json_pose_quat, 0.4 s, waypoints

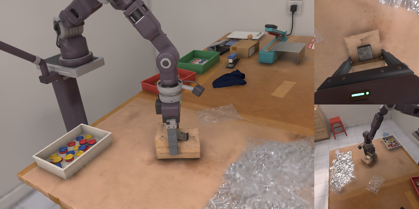R 583 -60 45, -1 0 -100, 51 -86 0, 98. Camera 982 -609 529, -56 68 -46, 80 59 -11
{"arm": {"position": [0.583, -0.060, 0.045], "rotation": [0.001, -0.965, -0.264, 0.003], "gripper": 0.098}}

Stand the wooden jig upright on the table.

{"arm": {"position": [0.592, -0.055, 0.044], "rotation": [0.000, -0.965, -0.264, 0.000], "gripper": 0.088}}
